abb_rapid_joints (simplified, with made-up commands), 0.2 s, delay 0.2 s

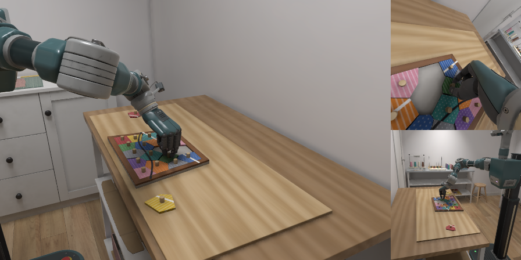R joints 82 59 -107 120 43 -90 124, 472 -262 41, -1 3 -100, 56 -83 -3, 2, tips 16 34 125, 16 58 126, 7 44 70, -10 41 62, -22 40 56. Torso joints 677. Base. Camera 169 -1063 460, 41 83 -38, 90 -44 -1
MoveAbsJ [82.3,59.3,-107.1,119.6,43.3,-90.3,124.3], v10, fine, tool0;
g_MoveTo 2.1;
Set_thumb [15.6,33.7,125.0];
Set_index [16.0,57.5,125.8];
Set_middle [6.6,44.1,69.7];
Set_ring [-9.9,40.6,61.8];
Set_little [-21.6,40.0,56.1];
Set_torso [676.8];
Set_base [0.0,0.0,0.0];

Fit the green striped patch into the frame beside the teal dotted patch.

MoveAbsJ [82.5,59.4,-107.0,119.7,43.5,-90.5,124.2], v10, fine, tool0;
g_MoveTo 7.7;
Set_thumb [15.6,29.4,125.1];
Set_index [16.0,61.6,125.9];
Set_middle [6.6,44.0,69.6];
Set_ring [-9.9,40.3,62.1];
Set_little [-21.4,40.1,56.2];
